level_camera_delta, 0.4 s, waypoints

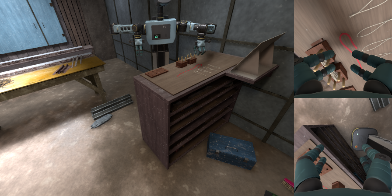R -98 375 1288, 0 100 0, 4 0 100, 89, tips 18 -53 131, 19 53 131, -19 53 131, -19 -53 131. L 439 417 1226, -1 100 0, 11 1 -99, 34, tips 19 25 110, 19 -25 110, -19 -25 110, -19 25 110. Base. Camera 1403, -5 57 82, 100 8 0

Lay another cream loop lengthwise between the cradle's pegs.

R500500500500500500501t500500500i500500500m500500500r500500500 L573525467498569499501t500500500i500499500m500500500r500500500 B500500500
